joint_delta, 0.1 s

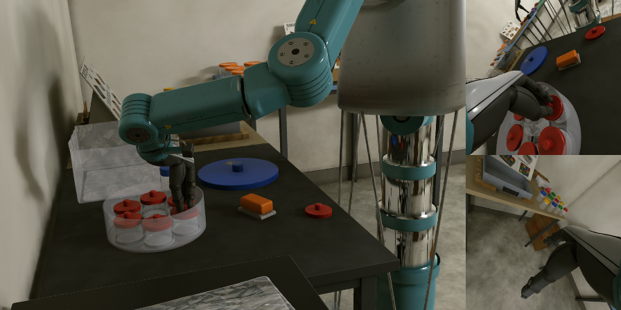R joints -22 44 23 112 49 -59 0, 356 -466 942, 0 0 -100, 100 0 0, 96, tips 15 -12 123, 21 106 124, 4 106 125. L joints -4 48 13 69 86 -87 -103, 293 498 864, 0 0 -100, -28 96 0, 4, tips 15 -35 125, 25 -54 127, 6 -53 124. Torso joints 425. Base. Camera -342 1220 1262, 55 -78 -31, -83 -56 -6

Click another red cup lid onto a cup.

R503500497502496497504500 L521491483465490508478496t503490497i497509497m500501499
